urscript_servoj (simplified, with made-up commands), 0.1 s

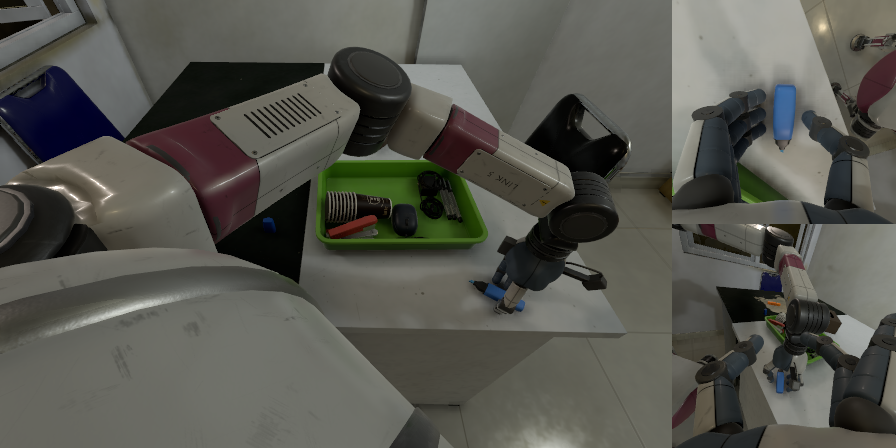R joints 124 34 34 83 37 -73 -57, 578 -84 265, -20 98 -7, 92 21 32, 42, tips 0 -33 145, 23 102 129, 0 26 146, -23 102 129. L joints 100 14 71 78 92 71 -106, 603 43 19, 0 0 -100, -98 -19 0, 42, tips 0 30 145, 23 -29 146, 0 -29 147, -23 -29 147. Torso joints 152. Camera 173 57 540, 46 48 -75, 72 -69 0
right: servoj([2.1556, 0.5985, 0.6011, 1.4567, 0.6440, -1.2660, -1.0006])
right: rq_move(170)
right: set_thumb([0.000, -0.033, 0.145])
right: set_index([0.023, 0.102, 0.129])
right: set_middle([0.000, 0.026, 0.146])
right: set_ring([-0.023, 0.102, 0.129])
left: servoj([1.7375, 0.2484, 1.2451, 1.3585, 1.5984, 1.2322, -1.8414])
left: rq_move(171)
left: set_thumb([0.000, 0.030, 0.145])
left: set_index([0.023, -0.029, 0.146])
left: set_middle([0.000, -0.029, 0.147])
left: set_ring([-0.023, -0.029, 0.147])
set_torso([0.152])

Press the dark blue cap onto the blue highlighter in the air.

right: servoj([2.1560, 0.5989, 0.6010, 1.4576, 0.6439, -1.2655, -1.0008])
right: rq_move(164)
right: set_thumb([0.000, -0.033, 0.144])
right: set_index([0.023, 0.103, 0.129])
right: set_middle([0.000, 0.031, 0.146])
right: set_ring([-0.023, 0.103, 0.129])
left: servoj([1.7545, 0.2570, 1.2514, 1.3767, 1.6070, 1.2449, -1.8361])
left: rq_move(170)
left: set_index([0.023, -0.028, 0.146])
